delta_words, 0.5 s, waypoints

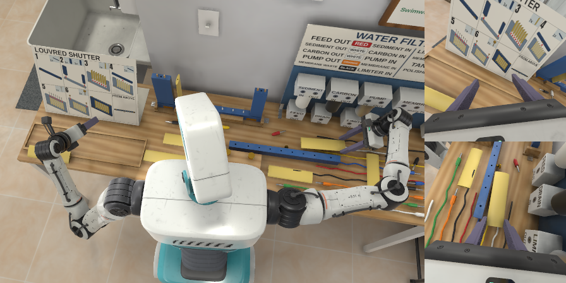R 536 1269 577, -43 90 3, 7 0 100, 49. L -492 1193 619, 11 71 70, 87 -41 28, 96. Base. Camera 2106, 0 91 42, 100 0 0

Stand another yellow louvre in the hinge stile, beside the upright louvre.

R left 141 up 84 near 39 tipaway 4 ccw 30 tipleft 11 close 11 L right 0
